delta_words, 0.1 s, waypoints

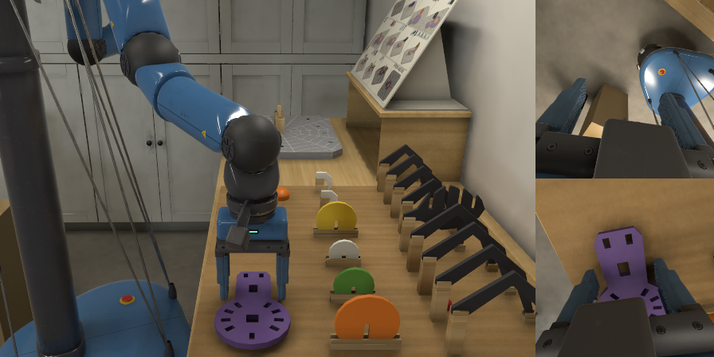R -19 437 637, 0 100 0, 100 0 1, 72. L -381 344 1712, 0 100 1, 39 1 -92, 94. Base. Camera 470, 0 38 92, 100 -1 0

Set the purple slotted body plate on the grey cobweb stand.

R down 7 tipaway 0 L right 0 tipaway 0 B500500501
